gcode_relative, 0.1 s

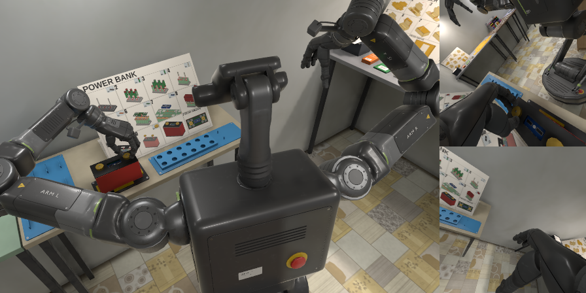R 360 -298 339, 0 0 -100, 100 0 0, 96, tips 15 -12 123, 21 106 124, 4 106 125, -13 107 122, -28 104 102. L 441 281 103, 0 -1 -100, 17 99 -1, 13, tips 12 -32 123, 24 -62 125, 6 -58 124, -10 -43 56, -22 -42 51. Base. Camera -308 160 761, 71 -18 -67, -26 -96 -2

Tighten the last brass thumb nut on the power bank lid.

T2 G91 G1 X-0.3 Y0.3 Z0.1 A-0.1 B-0.1 C-1.9 S0.0
T2 M100 (thumb) 1.0 -2.0 -1.0
T2 M100 (index) 0.0 1.0 0.0
T2 M100 (middle) 0.7 1.0 0.0
